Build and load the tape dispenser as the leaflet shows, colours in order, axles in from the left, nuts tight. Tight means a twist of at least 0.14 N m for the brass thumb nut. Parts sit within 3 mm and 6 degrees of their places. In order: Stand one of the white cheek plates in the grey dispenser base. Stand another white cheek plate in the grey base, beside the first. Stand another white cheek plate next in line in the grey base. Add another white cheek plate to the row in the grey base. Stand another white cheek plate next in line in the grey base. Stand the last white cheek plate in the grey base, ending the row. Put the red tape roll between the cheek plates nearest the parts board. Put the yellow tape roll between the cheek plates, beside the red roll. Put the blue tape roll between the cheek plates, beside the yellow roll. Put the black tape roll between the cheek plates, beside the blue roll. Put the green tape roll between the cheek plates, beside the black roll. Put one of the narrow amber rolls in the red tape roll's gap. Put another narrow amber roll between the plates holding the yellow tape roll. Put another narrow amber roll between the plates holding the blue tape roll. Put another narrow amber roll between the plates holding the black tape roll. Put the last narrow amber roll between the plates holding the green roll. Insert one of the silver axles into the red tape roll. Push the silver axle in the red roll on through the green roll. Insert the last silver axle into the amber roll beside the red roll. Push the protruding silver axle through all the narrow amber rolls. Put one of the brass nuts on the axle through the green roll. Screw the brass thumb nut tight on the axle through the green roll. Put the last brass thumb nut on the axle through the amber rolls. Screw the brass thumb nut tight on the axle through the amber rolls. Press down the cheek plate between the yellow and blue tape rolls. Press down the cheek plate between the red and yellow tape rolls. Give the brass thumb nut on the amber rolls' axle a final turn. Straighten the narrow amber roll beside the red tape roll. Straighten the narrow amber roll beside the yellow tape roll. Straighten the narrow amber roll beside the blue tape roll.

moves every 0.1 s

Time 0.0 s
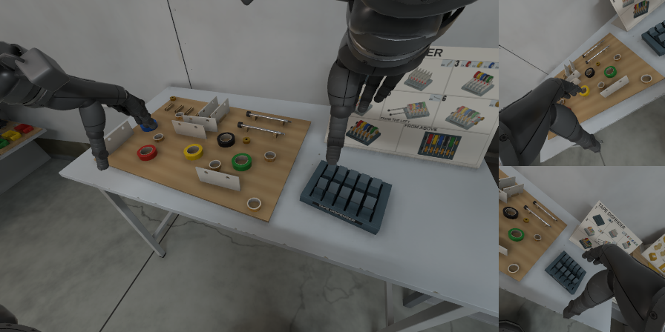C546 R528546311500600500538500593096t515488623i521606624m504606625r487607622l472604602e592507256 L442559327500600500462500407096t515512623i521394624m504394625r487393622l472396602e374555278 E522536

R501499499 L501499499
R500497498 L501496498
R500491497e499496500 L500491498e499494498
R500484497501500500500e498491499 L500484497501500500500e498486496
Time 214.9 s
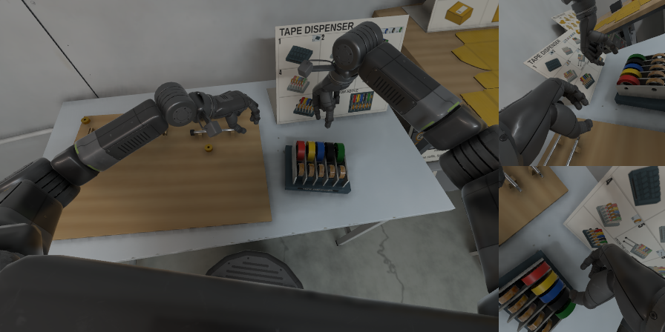C560 R554621358515590458482544588029t515517624i515578626m506544574r490540566l479539559e597576293 L498621354533594509432530433026t515474625i524433626m506433626r490460566l479461560e401596292 E507558

L459511518491467510500
L459512518491467511500
L460512518491467511500
L460512519491467511500
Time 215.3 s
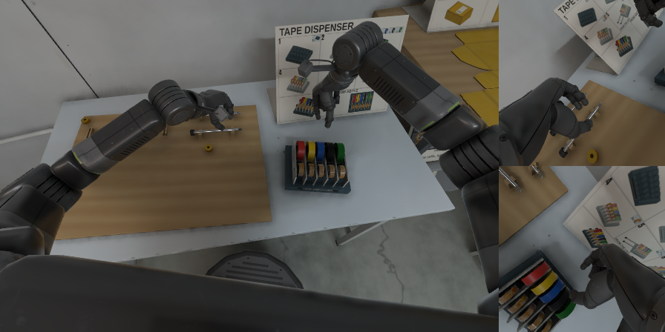C560 R554621358515590458482544588029t515517624i515578626m506544574r490540566l479539559e597576293 L480626362515599508467513406026t515474625i524433626m506433626r490460566l479461560e402598290 E507558

L461513519491468510500
L468519514493474508500
L478525509495482507500
L489524504497491504500
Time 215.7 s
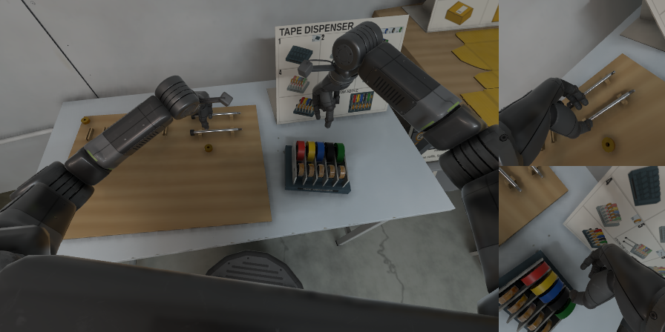C560 R554621358515590458482544588029t515517624i515578626m506544574r490540566l479539559e597576293 L466634368502600501503501400026t515474625i524433626m506433626r490460566l479461560e406600292 E507558

L496519501
L499510499500499501500
hold
L501499499
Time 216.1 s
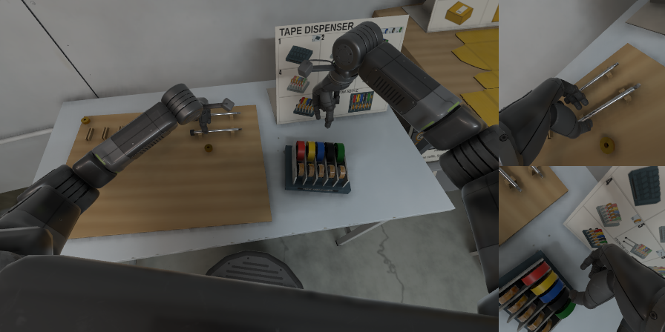C560 R554621358515590458482544588029t515517624i515578626m506544574r490540566l479539559e597576293 L465640369500600500507500400026t515474625i524433626m506433626r490460566l479461560e408601292 E507558

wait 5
L501498499
hold
hold
hold
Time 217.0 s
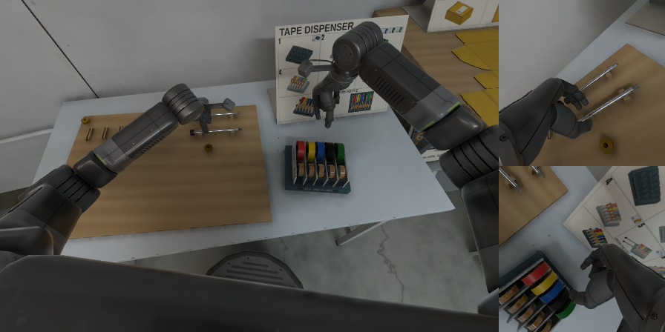C560 R554621358515590458482544588029t515517624i515578626m506544574r490540566l479539559e597576293 L465639369500600500506500400026t515474625i524433626m506433626r490460566l479461560e408601292 E507558

L499507500t500494500i500506500m500505500
L499514501500499500500
L499516500t500494500i500506500m500506500
L500512500t500494500i500506500m500506500
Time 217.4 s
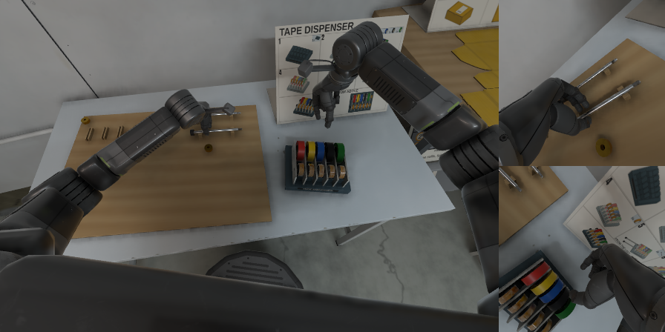C560 R554621358515590458482544588029t515517624i515578626m506544574r490540566l479539559e597576293 L465645369500600500507500400014t516468625i524439626m506439626r490460566l479461560e409603291 E507558

L500508499t499494500i500506500m500506500
L500504499t499494500i500507500m500506500
Lt500499499i500504499m500506499
Lt501494498i499504498m500502498
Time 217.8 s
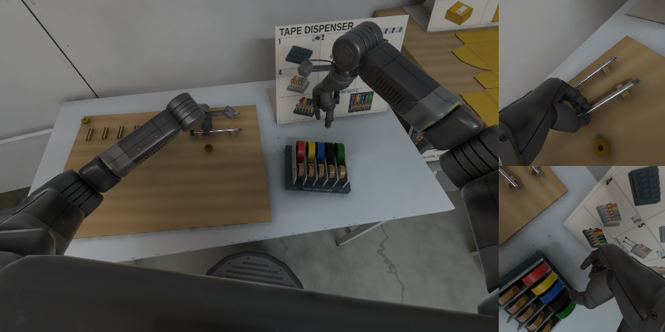C560 R554621358515590458482544588029t515517624i515578626m506544574r490540566l479539559e597576293 L465647370500600500507500400007t515466625i525444626m506444626r490460566l479461560e409604290 E507558

Lt501487495i498506497m500505497r500499498l500499498
Lt502481493i497509497m500507496r500500497l501500497
Lt502481493r500500497l501499497
Li498510496m499508496r500500497l501499497
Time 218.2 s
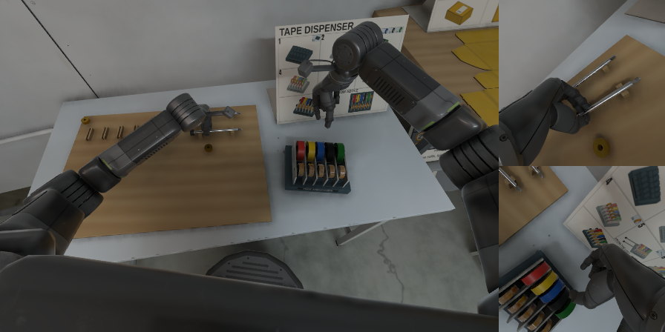C560 R554621358515590458482544588029t515517624i515578626m506544574r490540566l479539559e597576293 L465647369500600500507500400005t515463624i523444626m507444625r490460563l479461557e409604290 E507558

Lt502483494r500500497
L500497499r500500497l500500498
L500492499r500500497l500500498
L501485499
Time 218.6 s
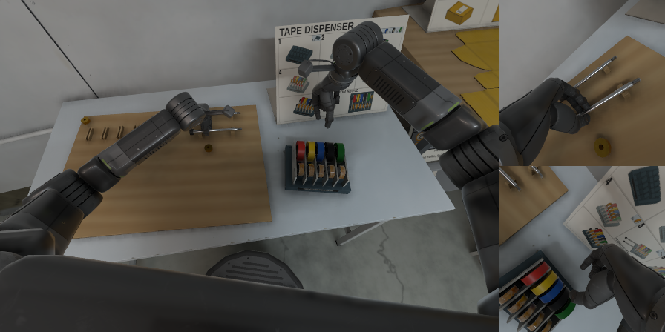C560 R554621358515590458482544588029t515517624i515578626m506544574r490540566l479539559e597576293 L465645369500600500507500400005t515464624i524444625m506444625r490460559l479460554e409603290 E507558

L503477496502500500500r500499497l500499498e496493504
L507472491505502500500
L517479476511505500500
L528490462518507500500i498509497r499499499l500499498
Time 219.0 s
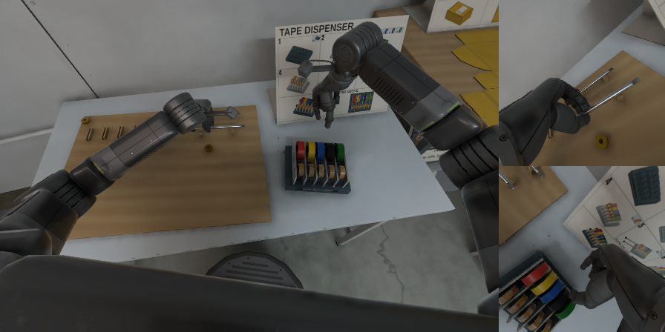C560 R554621358515590458482544588029t515517624i515578626m506544574r490540566l479539559e597576293 L470637363500599511503511401005t515464624i524444625m506444625r490459557l479459552e406602289 E507558

L536498453522508500500
L540500453523509500500
L542503465516507500500r500498499e515521483
L542504480509504500500e526518496
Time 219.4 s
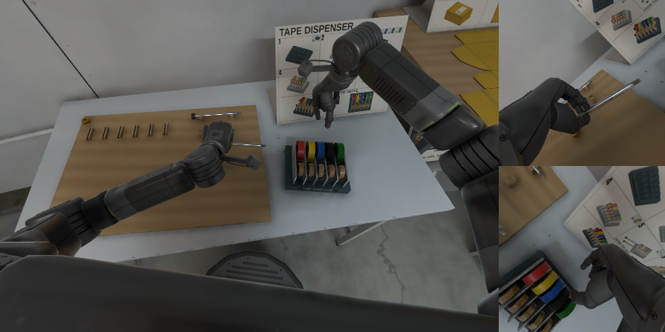C560 R554621358515590458482544588029t515517624i515578626m506544574r490540566l479539559e597576294 L486637349503593537493537408005t515464624i524444626m506444625r490457556l478458551e408611279 E507558

L541505492e533515504
L539505495e535513505
L531503497e529509505
L520502497e519506503
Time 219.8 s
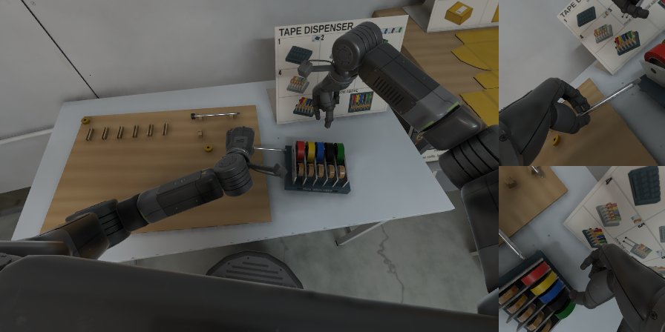C560 R554621358515590458482544588029t515517624i515578626m506544574r490540566l479539559e596576294 L500639347503592539492539408005t515464624i524444626m506444625r490457556l478458551e421617280 E507558

L509500498500500499500e509502502
hold
L500499499
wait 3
L501497498
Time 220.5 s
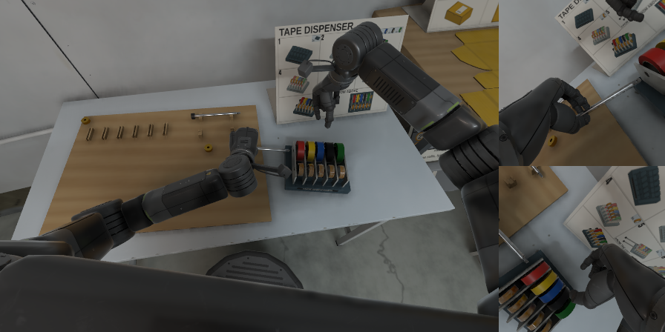C560 R554621358515590458482544588029t515517624i515578626m506544574r490540566l479539559e596576294 L502640346503592539493539408005t515464624i524444626m506444625r490457556l478458551e423617281 E507558

L502496498
L504496498
L505498499
L507498499
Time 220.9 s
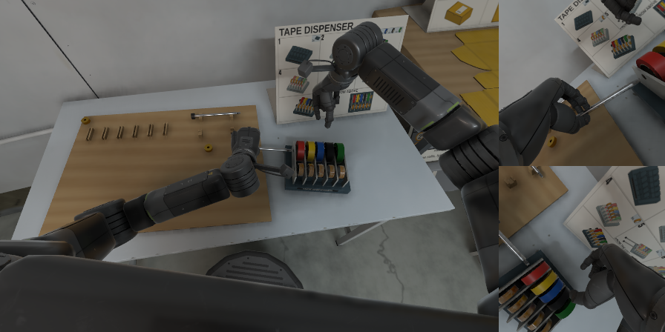C560 R554621358515590458482544588029t515517624i515578626m506544574r490540566l479539559e596576294 L504639346503592539493539408005t515464624i524444626m506444625r490457556l478458551e425618281 E507558

L509498498
L508499498
L506499499
hold
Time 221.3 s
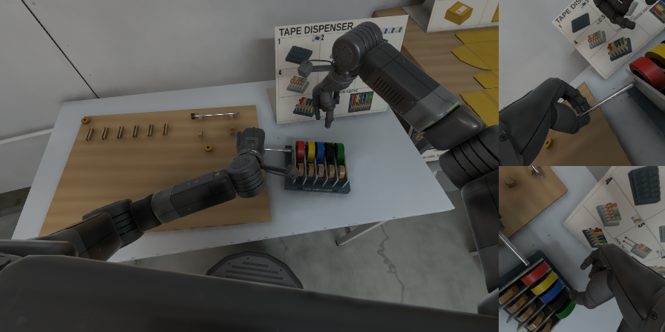C560 R554621358515590458482544588029t515517624i515578626m506544574r490540566l479539559e596576294 L507639346503592539493539408005t515464624i524444626m506444625r490457556l478458551e428618281 E507558

hold
hold
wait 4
L502499499
L506499498
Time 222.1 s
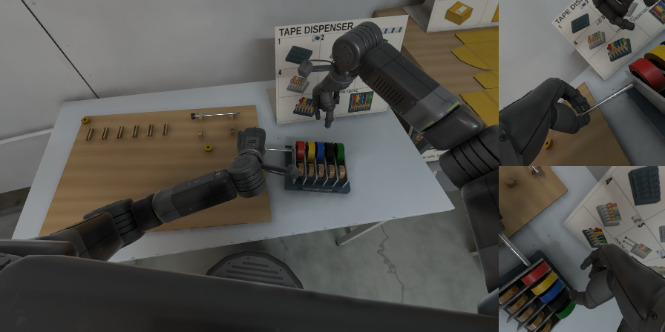C560 R554621358515590458482544588029t515517624i515578626m506544574r490540566l479539559e596576294 L507639346503592539493539408005t515464624i524444626m506444625r490457556l478458551e429618281 E507558

L513498498
L517498498
L521498498
L522498497e521500505
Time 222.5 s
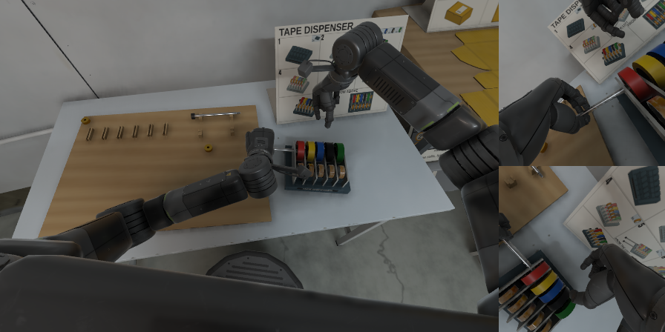C560 R554621358515590458482544588029t515517624i515578626m506544574r490540566l479539559e596576294 L514639345503592539493539408005t515464624i524444626m506444625r490457556l478458551e435619282 E507558

L523499497e522499505
L523499497e523500504
L524498497e524500502
L523498497e523499502
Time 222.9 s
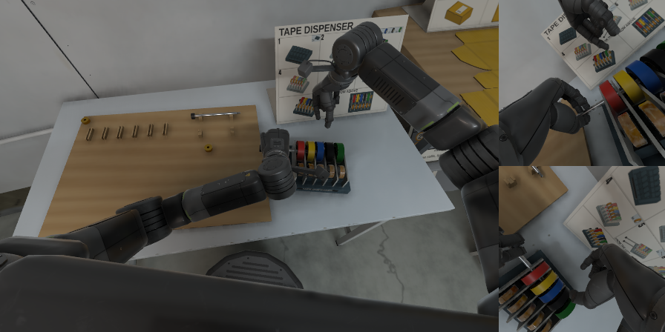C560 R554621358515590458482544588029t515517624i515578626m506544574r490540566l479539559e596576294 L524639344503592539493539408005t515464624i524444626m506444625r490457556l478458551e444619284 E507558

L517498498
L511499498
hold
hold
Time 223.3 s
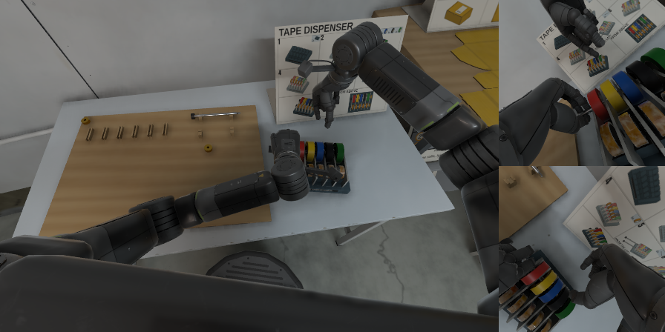C560 R554621358515590458482544588029t515517624i515578626m506544574r490540566l479539559e596576294 L529639344503592539493539408005t515464624i524444626m506444625r490457556l478458551e450619284 E507558

Li498510496m500507497
hold
L500499499t502487496i498508497m500505498
L500500499t500496499i499502499m500502499
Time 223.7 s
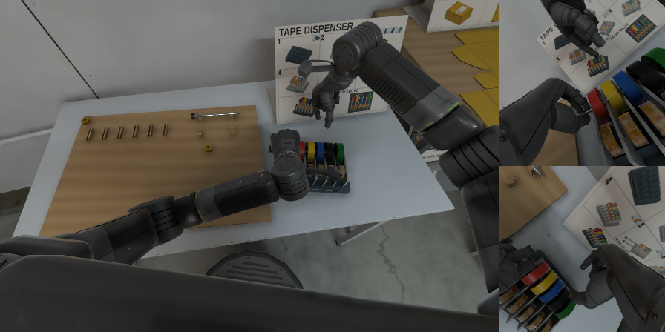C560 R554621358515590458482544588029t515517624i515578626m506544574r490540566l479539559e596576294 L529639344503592539493539408005t515464624i524444626m506444625r490457556l478458551e450619284 E507558

Lt500501500i500499500m499500500
L499500499t500501500i500499500m500499500
Lt500501500i500498500m500498500
Lt500501500i500497500m500497500
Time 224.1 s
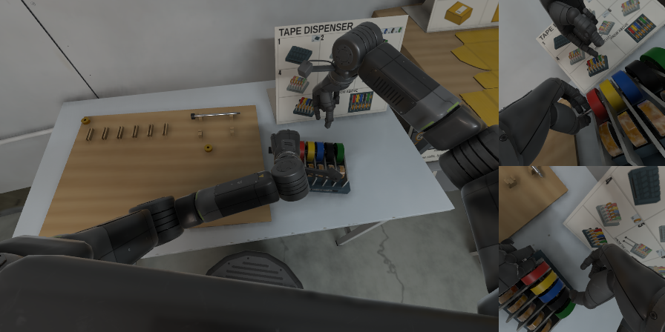C560 R554621358515590458482544588029t515517624i515578626m506544574r490540566l479539559e596576294 L530639344503592539493539408009t515466625i524442626m506442625r490457556l478458551e450619284 E507558

L499498499t500505500i500493500m500494500r500501501l500501501
L499493497t500506500i500493500m500493500r500501502l501503503
L497488495t500504500r500502506l500501504
L487485492r500501504l500501503
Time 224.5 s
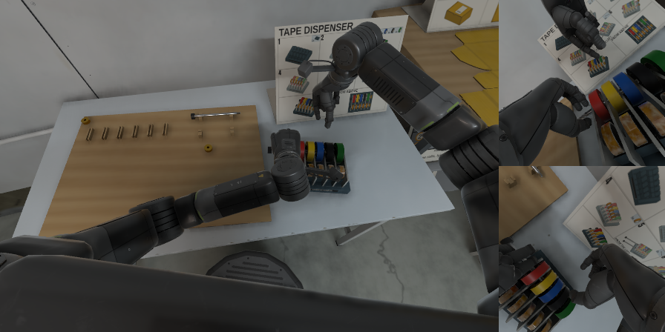C560 R554621358515590458482544588029t515517624i515578626m506544574r490540566l479539559e596576294 L529637343503592539492539408021t515471625i524435626m506435625r490458559l479460553e450619284 E507558

L475487491r500501506l500500505
L459497491r500501505e462502495
L451507494l501500504e452501491
L463515499e463500491
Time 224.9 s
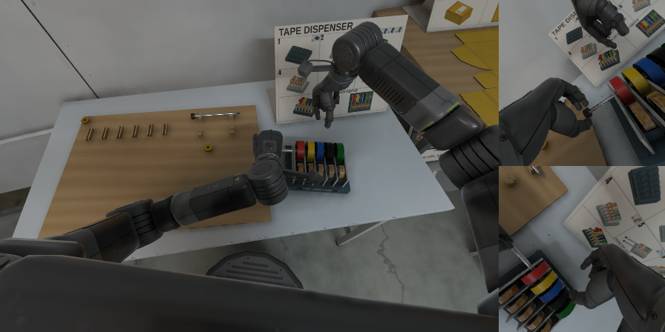C560 R554621358515590458482544588029t515517624i515578626m506544574r490540566l479539559e596576294 L515635340503592539493539408022t515472625i524434626m506435625r490460565l478461558e435620281 E507558

L485517503r500500501
L504513503
L515506500
L521500498
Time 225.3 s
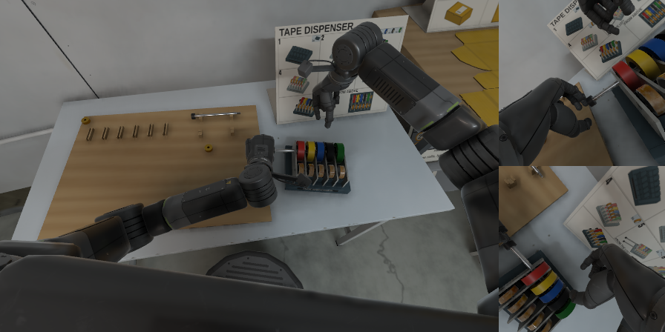C560 R554621358515590458482544588029t515517624i515578626m506544574r490540566l479539559e596576294 L514641341504592539493539408022t515472625i524434626m506435625r490460566l479461559e434620280 E507558

L521499497
L520499498
L519499498
L517498498e517499504
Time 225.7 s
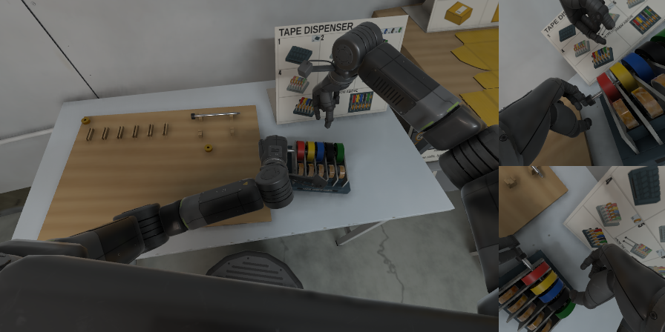C560 R554621358515590458482544588029t515517624i515578626m506544574r490540566l479539559e596576294 L522641340503592539493539408022t515472625i524434626m506435625r490460566l479461559e443621280 E507558

L514498498e514498504
L510499498e510499503
L506499498500500500500
L502499499
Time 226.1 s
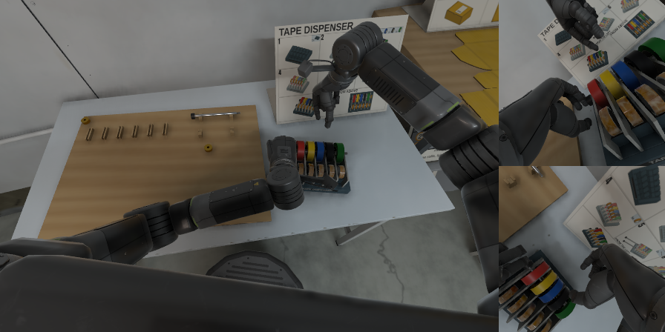C560 R554621358515590458482544588029t515517624i515578626m506544574r490540566l479539559e596576294 L527641340503592539493539408022t515472625i524434626m506435625r490460566l479461559e447621281 E507558

hold
hold
L496497499t500502500i500499500m500498500
L491493498
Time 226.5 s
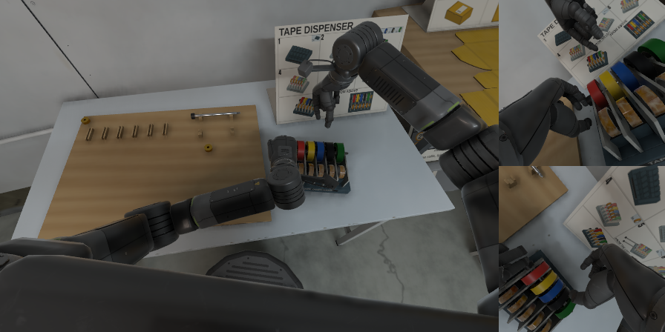C560 R554621358515590458482544588029t515517624i515578626m506544574r490540566l479539559e596576294 L527640340503592539493539408023t515472625i524434626m506434625r490460566l479461559e447621281 E507558

L485484498499499500500i500499500
L478477502498499500500
L468480517495498500500
L457488532492497500500e473488515
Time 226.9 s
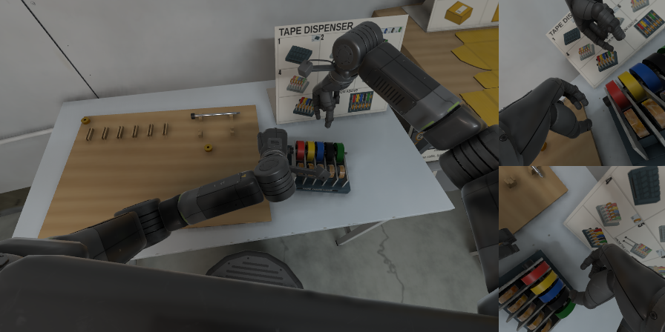C560 R554621358515590458482544588029t515517624i515578626m506544574r490540566l479539559e596576294 L518634342502594535494535407026t515474625i524433626m506433625r490460566l479461559e441620283 E507558

L450493541491496500500e469485517
L448495543491496499500e469484516
L448497544490496499500
L448496544490496500500
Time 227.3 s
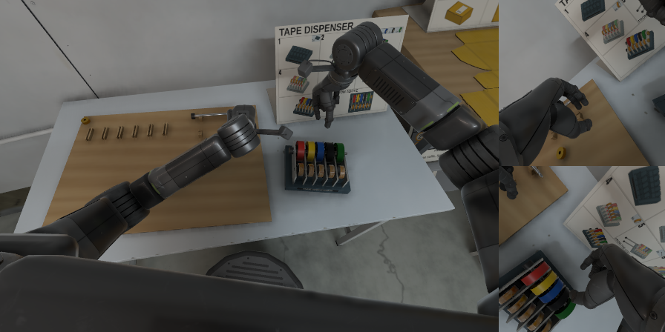C560 R554621358515590458482544588029t515517624i515578626m506544574r490540566l479539559e597576293 L498632360501598522500522402026t515474625i524433626m506433625r490460566l479461559e429613290 E507558

L447496545491496500500
L448497544491496500500
L448497544491496500500e484477518
L451498542491496499500
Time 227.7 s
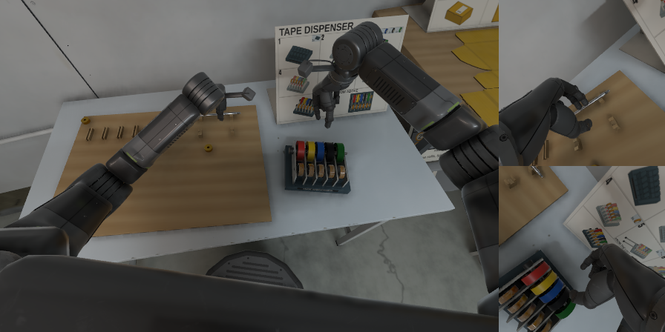C560 R554621358515590458482544588029t515517624i515578626m506544574r490540566l479539559e597576293 L476632378500600508505508400026t515474625i524433626m506433625r490460566l479461559e421605296 E507558

L460506533493497499500
L473516522495498500500
L486519511
L496516503
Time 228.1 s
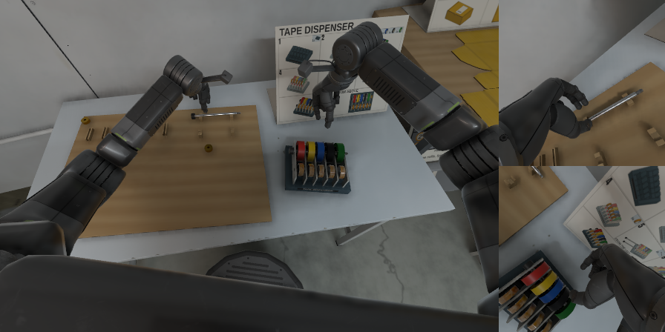C560 R554621358515590458482544588029t515517624i515578626m506544574r490540566l479539559e597576293 L463637389501600499508499400026t515474625i524433626m506433625r490460566l479460559e420601300 E507558

L500510499
hold
hold
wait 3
L501498498
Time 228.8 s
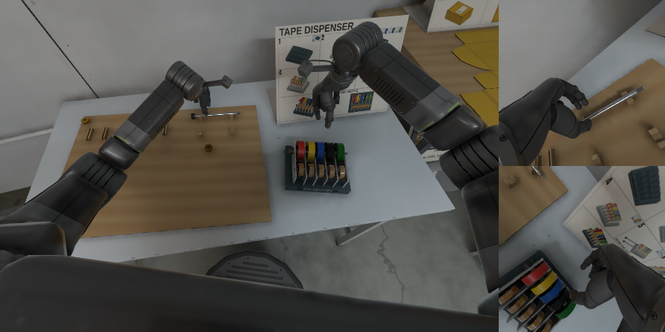C560 R554621358515590458482544588029t515517624i515578626m506544574r490540566l479539559e597576293 L463640389501600500508500400026t515474625i524433626m506433625r490460566l479460559e420601299 E507558

hold
L501499499
hold
hold
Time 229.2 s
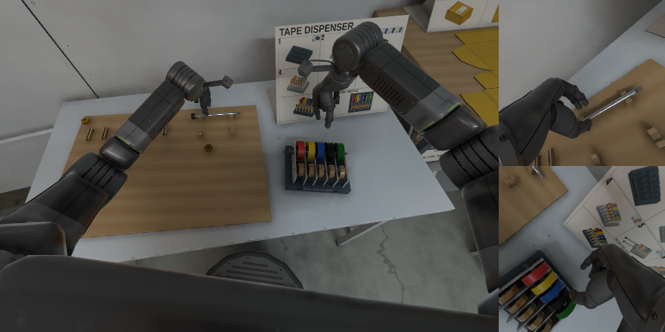C560 R554621358515590458482544588029t515517624i515578626m506544574r490540566l479539559e597576293 L464640389501600500508500400026t515474625i524433626m506433625r490460566l479460559e421602299 E507558

L499506498t500496500i500504500m500503500
L499514497500501500500t500493500i500507500m500505500
L499516497m500505500
L500512499t500494500i500507500m500505500
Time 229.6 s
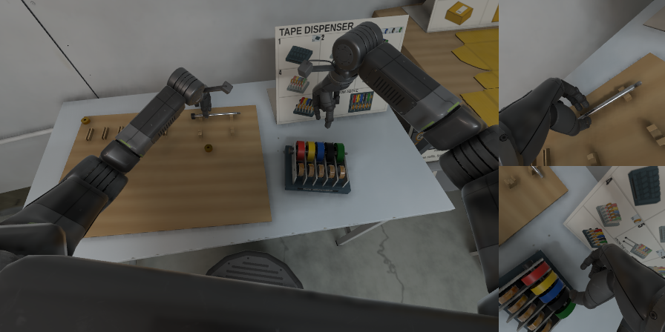C560 R554621358515590458482544588029t515517624i515578626m506544574r490540566l479539559e597576293 L463644388501600500507500400015t515468625i524439626m506437625r490460566l479460559e421603298 E507558

L500507499t500495500i500507500m500505500
L500504499t500494500i500507500m500505500
Lt500500499i500503499m500505500
Lm500505500
